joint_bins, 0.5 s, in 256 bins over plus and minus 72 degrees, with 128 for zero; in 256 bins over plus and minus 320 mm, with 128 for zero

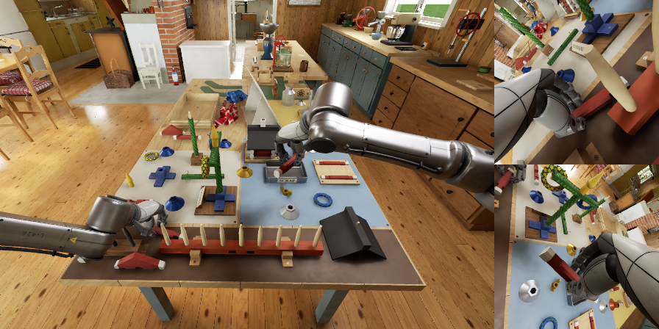R joints 68 53 -59 114 60 -72 21, 675 -133 244, 14 -24 -96, 65 75 -9, 13, tips 16 37 134, 26 66 135, 6 65 135, -11 46 60. L joints 69 71 -112 114 13 -37 91, 594 302 17, 1 9 -100, -96 27 2, 18, tips 16 -35 134, 26 -69 135, 7 -69 135, -11 -44 64. Torso joints 713. Base. Head 0 38. Camera 143 1 645, 79 0 -62, 0 -100 0

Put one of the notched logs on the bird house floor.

128 128 128 128 128 128 128 1 128 128 128 128 128 128 128 128 128 128 128 128 146 138 125 142 147 124 117 7 128 128 128 128 128 128 128 128 128 128 128 127 128 128 128 128 128 128
